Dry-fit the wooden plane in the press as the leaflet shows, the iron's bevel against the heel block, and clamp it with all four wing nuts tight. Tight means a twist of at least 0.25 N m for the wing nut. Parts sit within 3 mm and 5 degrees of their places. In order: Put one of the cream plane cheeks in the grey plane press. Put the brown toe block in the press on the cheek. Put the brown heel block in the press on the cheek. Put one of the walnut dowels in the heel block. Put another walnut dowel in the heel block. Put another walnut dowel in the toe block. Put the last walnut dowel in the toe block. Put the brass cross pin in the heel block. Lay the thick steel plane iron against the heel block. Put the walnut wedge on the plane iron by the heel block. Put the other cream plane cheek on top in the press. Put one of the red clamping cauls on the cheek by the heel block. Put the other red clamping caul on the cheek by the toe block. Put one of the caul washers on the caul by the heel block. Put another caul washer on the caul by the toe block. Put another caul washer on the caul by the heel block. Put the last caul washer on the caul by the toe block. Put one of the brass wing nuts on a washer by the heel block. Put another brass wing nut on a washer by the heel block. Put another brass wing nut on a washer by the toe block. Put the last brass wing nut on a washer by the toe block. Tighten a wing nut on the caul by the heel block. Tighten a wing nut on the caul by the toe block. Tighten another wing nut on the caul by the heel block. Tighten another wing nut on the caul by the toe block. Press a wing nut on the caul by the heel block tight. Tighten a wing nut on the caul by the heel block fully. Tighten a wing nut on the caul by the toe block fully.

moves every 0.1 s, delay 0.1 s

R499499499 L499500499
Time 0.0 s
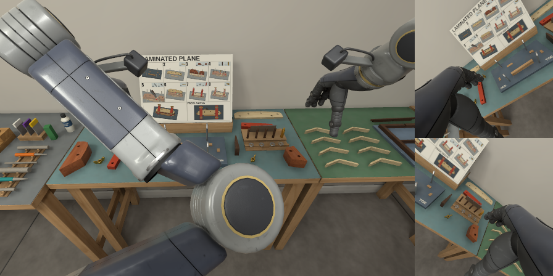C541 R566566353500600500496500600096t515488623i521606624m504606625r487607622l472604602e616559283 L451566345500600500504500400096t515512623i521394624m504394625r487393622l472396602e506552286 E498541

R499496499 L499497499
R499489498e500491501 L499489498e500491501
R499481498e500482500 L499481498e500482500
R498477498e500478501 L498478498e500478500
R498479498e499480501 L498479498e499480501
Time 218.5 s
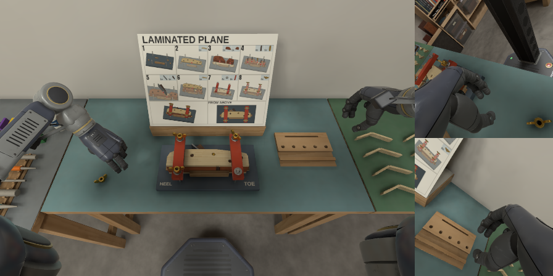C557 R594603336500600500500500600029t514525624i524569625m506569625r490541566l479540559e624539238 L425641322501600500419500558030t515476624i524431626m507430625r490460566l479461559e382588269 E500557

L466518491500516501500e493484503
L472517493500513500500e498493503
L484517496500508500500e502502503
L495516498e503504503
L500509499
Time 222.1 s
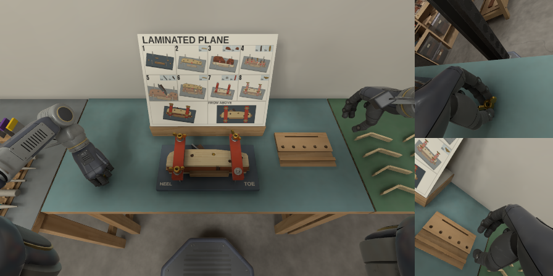C557 R594603336500600500500500600029t514525624i524569625m506569625r490541566l479540559e624539238 L409660319500600500437500578013t515471625i524442625m507444626r490460566l479461559e382588271 E500557

L500499499t501481495i499508498m499504497r500500497l501500497
L500490499t501486497i499507498m499504498l501499497
L501480499i498508497m500505498r500500497l501499497
L504470499501499500500r500500497e493488497
L508463499500497500500t502488496i498509496l500500498e491483497
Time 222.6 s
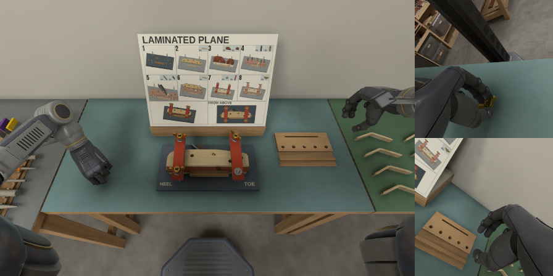C557 R594603336500600500500500600029t514525624i524569625m506569625r490541566l479540559e624539238 L409656318500600500437500578009t514467624i524442626m506444625r490460563l479460556e381586270 E500557

L517459498500493500500t502487496r500500497l500500498e490477499
L526459498500490500500t502485495i498510496m500505497l500500498e492480498
L533463498500486500500t502484495r500499497l500499498e496489498
L539469498500484499500t502483495m499506497l500499498e498496498
L542475498500483499500r500499498
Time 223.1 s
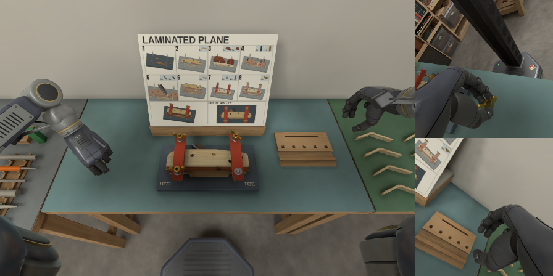C557 R594603336500600500500500600029t514525624i524569625m506569625r490541566l479540559e624539238 L420635318499600500426499567009t514467624i524442625m506444625r490460559l479460553e377577269 E500557

L544479498500482499500t502483494r500499498
L544483498500482499500i498511496l500499499
L544486498500483499500
L544489498500482499500t503484495r500498499
L544491498500482500500
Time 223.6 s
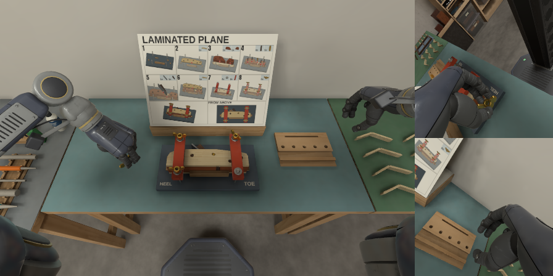C557 R594603336500600500500500600029t514525624i524569625m506569625r490541566l479540559e624539238 L444624318500600500408500539008t514467624i524442626m505444625r490458556l478458551e378579270 E500557

L544493497500482500500
L543495497500482499500
L543496498500482499500e508501518
L543497498501482500500e509498523
L543498498501482500500e512499526
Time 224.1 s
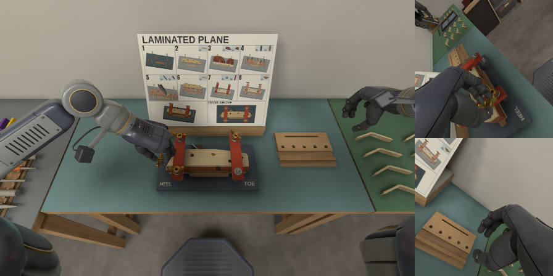C557 R594603336500600500500500600029t514525624i524569625m506569625r490541566l479540559e623539238 L469620317500600499400500506008t514467624i525442626m505445625r490457556l478458551e382581277 E500557

L544499498500482499500e517501530
L544500498500482499500
L543501498501482500500
L543501498501482500500
L543503498501482500500
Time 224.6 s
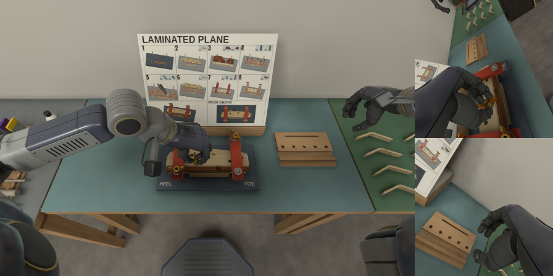C557 R594603336500600500500500600029t514525624i524569625m506569625r490541566l479540559e623539238 L493620316500600500404500473008t514467624i525442626m505445625r490457556l478458551e393582295 E500557

L543504498501482500500
L542505498501483499500
L535505499501485499500
R499499499 L526506499500488500500
L515510499500493500500e520504506
